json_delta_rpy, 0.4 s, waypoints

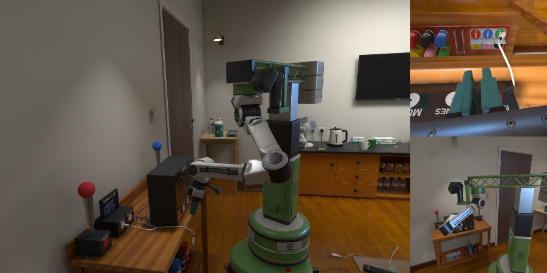R 621 -116 814, 17 -21 -96, 77 64 0, 14. Base. Camera 1359 617 1376, -74 -64 -20, -65 76 -3

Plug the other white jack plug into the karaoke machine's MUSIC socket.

{"arm": {"position": {"x": 35.2, "y": 28.1, "z": -9.6}, "rotation": {"roll": 5.5, "pitch": 4.8, "yaw": 13.1}, "grip": 0.30}, "base": {"forward": 0.1, "left": -0.2, "turn_left": 0.0}}
